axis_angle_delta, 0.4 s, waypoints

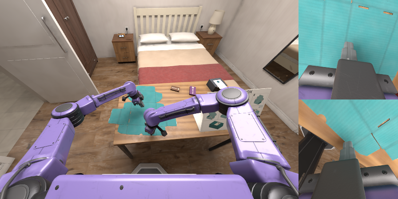R 370 -23 49, -1 -4 -100, 84 -54 2, 0. L 574 55 66, -2 -34 -94, -100 5 1, 0. Base. Head 0 52. Camera 126 0 717, 62 0 -79, 0 -100 0

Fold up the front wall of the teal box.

right position: -2.9 4.4 -0.1; rotation: 0.10 0.07 0.99 29.4
left position: 0.0 0.0 0.0; rotation: -0.92 -0.38 0.02 0.2
base: 0.0 0.0 0.0
head: 0.1 0.0
